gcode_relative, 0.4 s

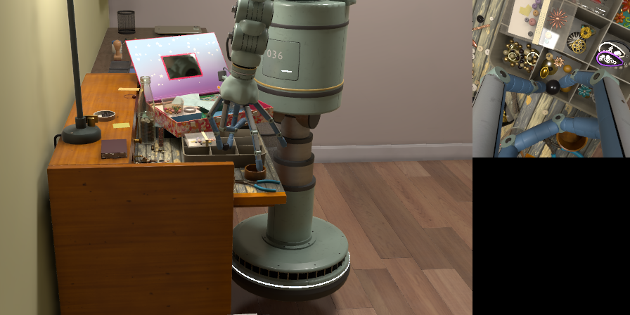R 573 91 55, 2 -17 -99, -14 98 -17, 182, tips 0 -21 190, 26 -8 194, 84 116 167, -84 115 167, 37 12 116. Camera 1848 879 641, -79 -48 -38, -52 85 2

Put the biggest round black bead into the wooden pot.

G91 G1 X1.0 Y2.8 Z5.2
